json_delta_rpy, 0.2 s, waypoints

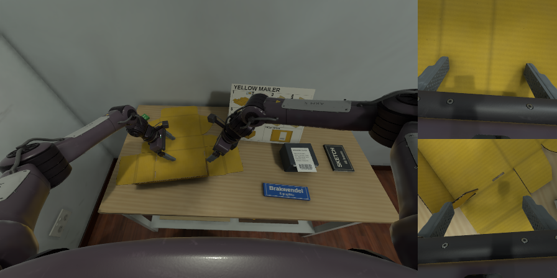R 505 -24 116, 13 38 -92, 92 -40 -3, 100. L 571 175 18, 7 -51 -86, -99 -13 0, 110. Base. Head 0 54. Camera 127 1 719, 58 0 -81, 0 -100 0

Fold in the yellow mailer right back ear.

{"right": {"position": {"x": 17.5, "y": -1.2, "z": 0.3}, "rotation": {"roll": -0.1, "pitch": 0.6, "yaw": -9.0}}, "left": {"position": {"x": -5.2, "y": -1.7, "z": -12.8}, "rotation": {"roll": 0.5, "pitch": 0.0, "yaw": -0.2}}, "base": {"forward": -0.1, "left": -0.2, "turn_left": 0.0}, "head": {"pan": 0.1, "tilt": 0.0}}
